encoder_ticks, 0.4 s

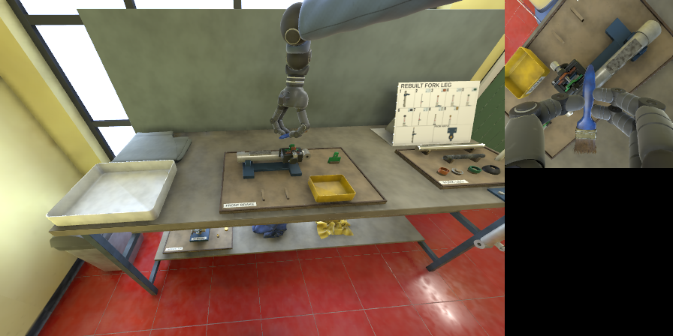R joints 131 22 -126 95 -72 45 108, 755 -117 145, -18 3 -98, 66 75 -10, 10, tips 0 -18 158, 15 15 160, -15 15 160. Torso joints 458. Base. Camera 142 0 485, 77 3 -64, 4 -100 0
3533,2299,616,3132,1233,2560,3274,10,0,-18,158,15,15,160,-15,15,160,458,0,0,2048

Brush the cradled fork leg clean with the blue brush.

3541,2282,671,3203,1262,2606,3218,0,0,3,145,15,-3,150,-15,-3,150,459,0,0,2048
